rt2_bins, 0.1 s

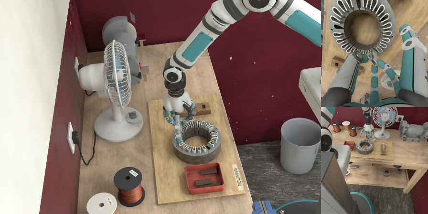R 582 -189 124, -1 -2 -100, 88 -47 0, 17, tips 0 -16 146, 89 -29 145, 9 12 146, -11 15 147, -95 -31 143. Camera 707 1025 1288, -4 -75 -66, -99 13 -9

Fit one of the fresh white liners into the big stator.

0 128 128 127 128 128 128 252 128 128 128 128 128 128 128 128 128 128 128 128 128 128 128
